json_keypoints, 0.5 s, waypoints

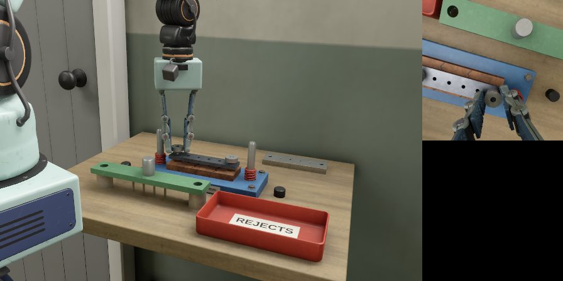R 441 59 84, 0 0 -100, -76 65 0, 27. Base. Camera -134 -499 355, 74 59 -31, 63 -77 3
{"arm": {"points": [441.4, 58.7, 203.8, 459.3, 43.2, 83.9, 423.5, 73.8, 83.8]}, "base": [0.0, 0.0, 0.000]}

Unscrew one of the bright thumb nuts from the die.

{"arm": {"points": [443.0, 58.6, 203.9, 453.3, 61.3, 84.0, 434.1, 55.3, 83.9]}, "base": [0.5, 0.0, 0.000]}
